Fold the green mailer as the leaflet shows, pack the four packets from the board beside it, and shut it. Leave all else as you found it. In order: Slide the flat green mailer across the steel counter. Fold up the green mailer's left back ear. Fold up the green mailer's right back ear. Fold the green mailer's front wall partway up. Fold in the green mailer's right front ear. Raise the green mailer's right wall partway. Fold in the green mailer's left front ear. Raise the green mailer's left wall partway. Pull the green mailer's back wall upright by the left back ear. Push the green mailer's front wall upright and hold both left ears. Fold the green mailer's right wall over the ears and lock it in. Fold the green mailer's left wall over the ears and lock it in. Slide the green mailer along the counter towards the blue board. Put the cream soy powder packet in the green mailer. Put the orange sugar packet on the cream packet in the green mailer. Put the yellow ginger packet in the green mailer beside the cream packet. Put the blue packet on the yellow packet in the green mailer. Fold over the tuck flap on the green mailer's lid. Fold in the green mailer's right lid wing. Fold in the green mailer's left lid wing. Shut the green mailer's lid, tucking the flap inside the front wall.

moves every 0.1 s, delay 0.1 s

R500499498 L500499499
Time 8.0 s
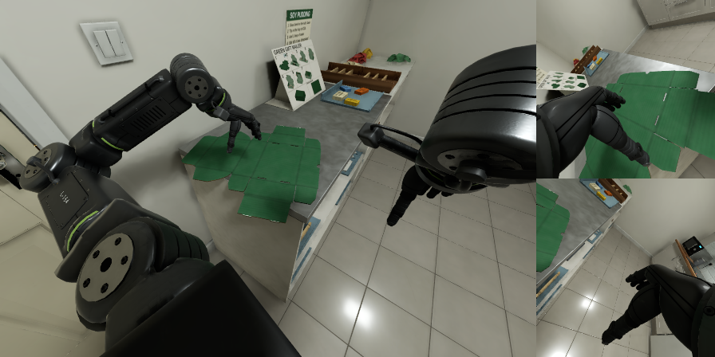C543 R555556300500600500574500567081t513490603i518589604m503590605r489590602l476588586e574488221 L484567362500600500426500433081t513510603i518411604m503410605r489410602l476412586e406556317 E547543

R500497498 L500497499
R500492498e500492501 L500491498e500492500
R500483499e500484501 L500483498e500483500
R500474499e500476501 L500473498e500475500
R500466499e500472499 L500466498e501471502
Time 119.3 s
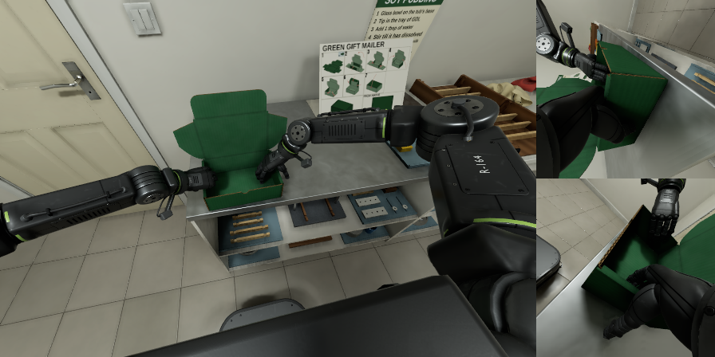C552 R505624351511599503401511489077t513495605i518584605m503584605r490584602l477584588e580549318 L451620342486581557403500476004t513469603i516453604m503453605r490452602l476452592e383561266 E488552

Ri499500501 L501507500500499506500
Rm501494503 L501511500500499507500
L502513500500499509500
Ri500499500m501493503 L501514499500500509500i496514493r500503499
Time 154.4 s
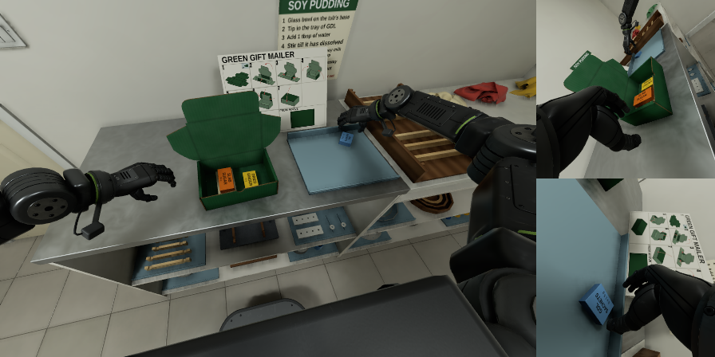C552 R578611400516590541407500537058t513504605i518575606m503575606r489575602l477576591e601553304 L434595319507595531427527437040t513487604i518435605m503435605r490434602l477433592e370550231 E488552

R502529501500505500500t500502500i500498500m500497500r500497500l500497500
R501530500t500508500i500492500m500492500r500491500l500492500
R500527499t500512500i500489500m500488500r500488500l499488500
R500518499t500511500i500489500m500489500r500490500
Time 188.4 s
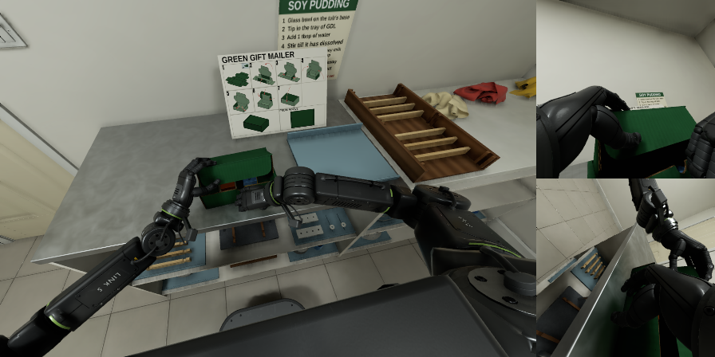C552 R493620323490593536401493489042t513512605i518567605m503567605r489568602l476570592e595583298 L464597332565527571513588454031t515479603i518436605m503436605r489436602l477436592e391600234 E488552

R559467520t500482499i500516500m500518500r500518500l501513495 L503514492506501501500t499493499i500508499l500505500e494492509
R557463522t500485499i500514499m500515500r500515500l500511495 L502513492499501500500t498498500i500505499m500503500r500501500l500503500e494493504
R555462524l500507497 L502512490491500498500t498504501i500501500m500501500l500500499e496497496
R553460526t500496499l499505497 L502511490485500496500t497514502i500493501m500494501r500494501l499493500e499500489
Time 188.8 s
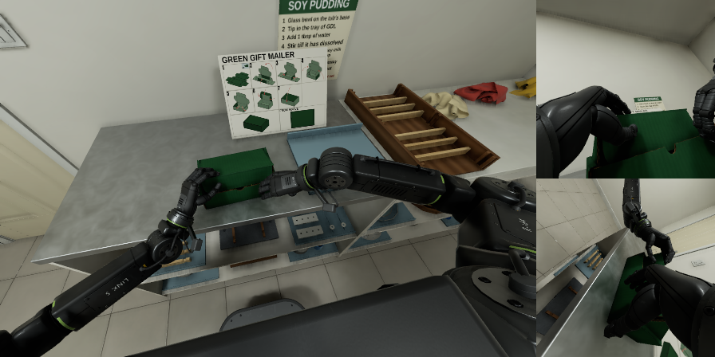C552 R511610329490593536401494488081t512492604i518587605m503588606r489588603l477584588e609569291 L465601330565525572512590458020t515473603i518441605m503440605r490438602l477439592e390598235 E488552

R551459527 L503509490481500495500t497509502i500497501m500498501r500499500l500498500
R540467522 L502509490480500494500t498511501i500494500m500495500r500496500l500495500
R525478513 L503509491480500494500t499508500i500495500m500495500r500496500l500494500
L502511491482500495500r500495500l501494500
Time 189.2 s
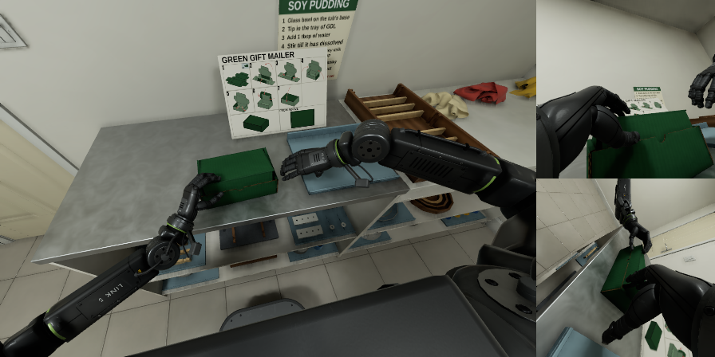C552 R526599336490593536401493488081t512490603i518589604m503590605r489590602l476588586e615560285 L465605327567535566516580442037t512485605i518436605m503435605r489433602l476432592e390599230 E488552

L502514492484500495500t500504500r500497500
L502514494488501497500l501499500
L501512496i500499500
L501509497r500502499l500502500
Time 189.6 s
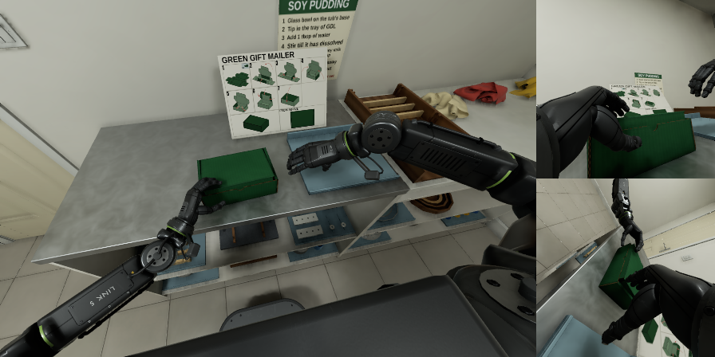C552 R528597337490593536401493489081t512490603i518589604m503590605r489590602l476588586e616560285 L466609325568542560519568430046t512490605i518432606m503431606r489428602l477425591e390599229 E488552

L500508498r500503499l500503501
L500507499l500504501
L500507499r500503500
L500505499r500503500l499504501
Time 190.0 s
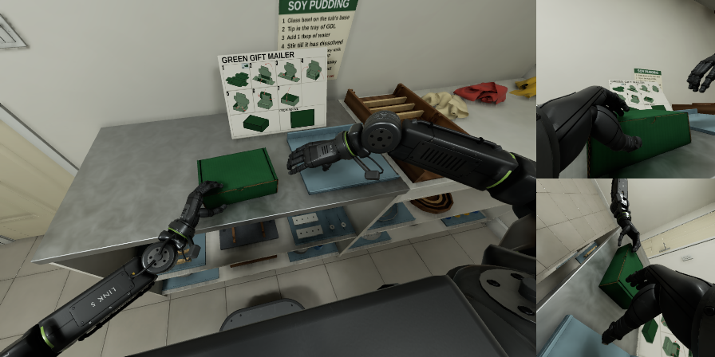C552 R528597337490593536401494489081t512490603i518589604m503590605r489590602l476588586e616560285 L466612325569543559519567428047t512490605i518431606m503431605r489429601l478426591e390599229 E488552

Ll499504500
Lr500503501
Ll498504501
Lr500504501l498505501
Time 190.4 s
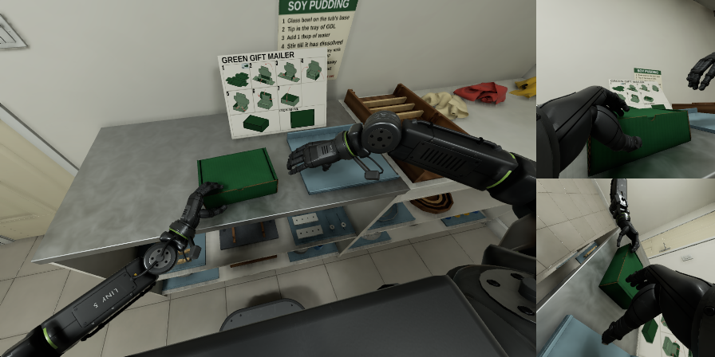C552 R528597337490593536401494489081t512490603i518589604m503590605r489590602l476588586e616560285 L466613325569543559519568429047t512490605i518431606m503431606r490429602l478427591e391600228 E488552

hold
Ll498506501
Lr500504500
Lr499505499l497506501
hold
Ll497506501
L500502499l497506501
hold
Lr500505500
Ll497507501
R500500499
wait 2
L500496499
L499489498t500503500i500497500m500497500r500502500l497504502
L496479495t500508500i500491500m500492500r500495500l496498501
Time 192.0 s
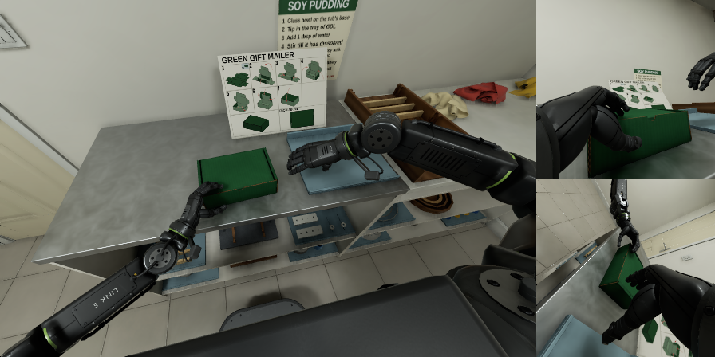C552 R528597337490593536401494489081t512490603i518589604m503590605r489590602l476588586e616560285 L466612325569543559519568429047t512490605i518431606m503431606r489432602l477429592e390599229 E488552

L491470492499499499500t500514500i500486500m500486500r500485500l499495499
L480464485t501517499i500486500m500483500r500481500l502488496e474467492
L468463479t501513498i500490499m500487499l502488495e469456482
L458463474i500493498r500492500l502489495e467445473
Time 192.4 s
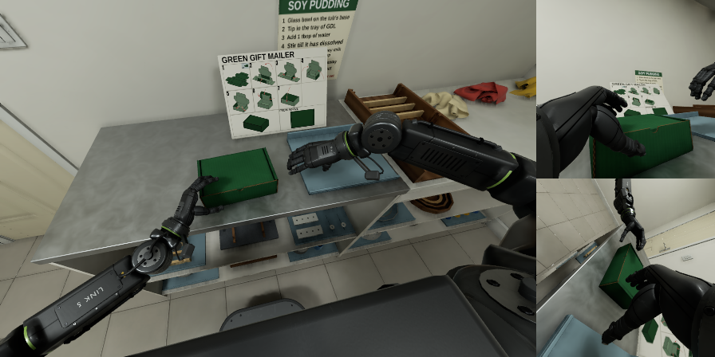C552 R528597337490593536401493489081t512490603i518589604m503590605r489590602l476588586e616560285 L462603322568543559520567428078t513506604i518416606m503415606r489417603l475422591e383591227 E488552

L455465473r500495500l501492496e469438470
L462471477m500499500
L472479482i500499500l500498499
L481484487501501499500
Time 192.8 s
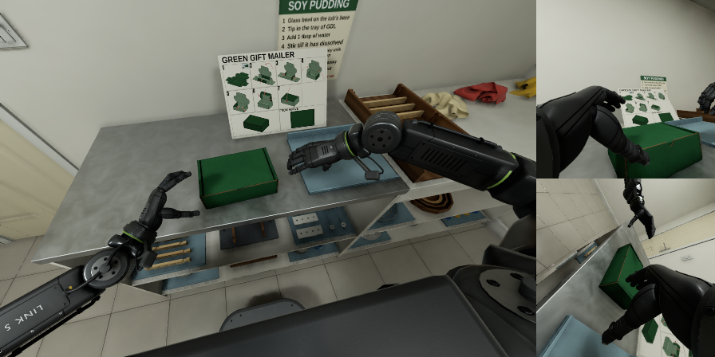C552 R528597337490593536401494489081t512490603i518589604m503590605r489590602l476588586e616560285 L450593315568543559520567428081t513510603i518411604m503410605r489410602l477412586e375573219 E488552

L485487490e498487480
L487487490501501499500e510512467
L485489490e521532455
L486493492500499501500e521532461
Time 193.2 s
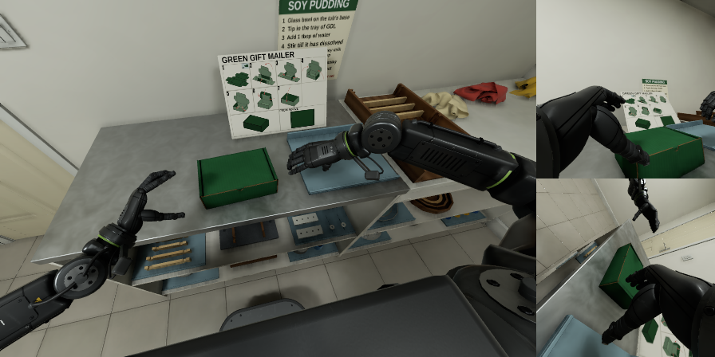C552 R528597337490593535401494489081t512490603i518589604m503590605r489590602l476588586e616560285 L445590312569542558520567428081t513510603i518411604m503410605r489410602l477412586e374570214 E488552

L488496494e515520474
Le508509488
hold
hold
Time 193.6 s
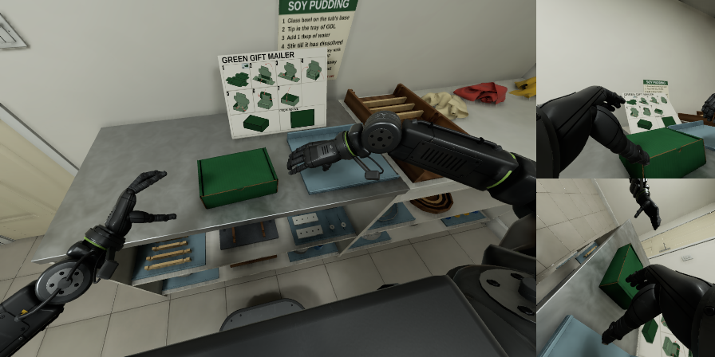C552 R528597337490593536401494489081t512490603i518589604m503590605r489590602l476588586e616560285 L442588310569543559520567428081t513510603i518411604m503410605r489410602l477412586e379577204 E488552

hold
hold
hold
hold
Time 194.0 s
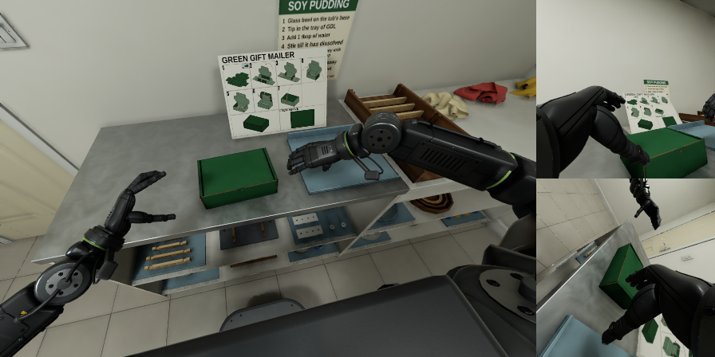C552 R528597337490593536401494489081t512490603i518589604m503590605r489590602l476588586e616560285 L442588310568543559520567428081t513510603i518411604m503410605r489410602l477412586e379577204 E488552

hold
R500499499
hold
hold
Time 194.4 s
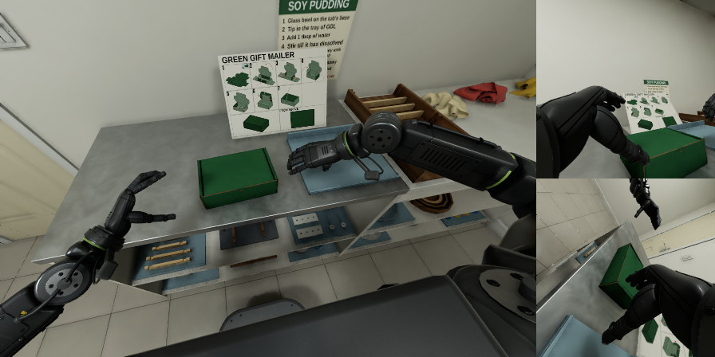C552 R528597337490593536401494489081t512490603i518589604m503590605r489590602l476588586e616560285 L442588310568543559520567428081t513510603i518411604m503410605r489410602l477412586e379577204 E488552

hold
hold
hold
hold
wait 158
done
